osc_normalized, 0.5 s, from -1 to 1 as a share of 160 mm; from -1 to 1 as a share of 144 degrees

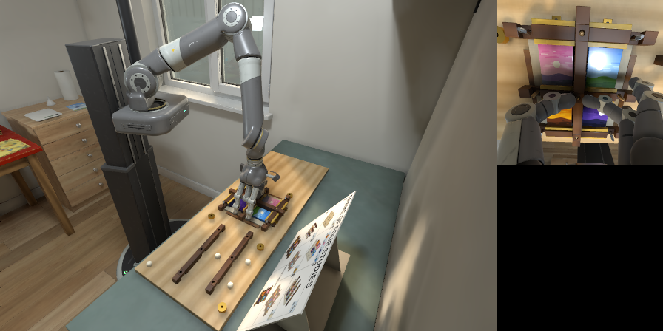R 505 -95 55, 3 -1 -100, -37 -93 0, 10, tips 0 -20 158, 30 95 176, 0 14 160, -30 94 176. Base. Camera 622 -885 729, -15 83 -54, 98 19 1

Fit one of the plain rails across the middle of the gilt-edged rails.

[0.000, 0.001, -0.031, 0.000, 0.000, 0.000, 1.00, 0.000, 0.000, 0.000, 0.000, 0.000, 0.000, 0.000, 0.000, 0.000, 0.000, 0.000, 0.000, 0.000, 0.000, 0.000]
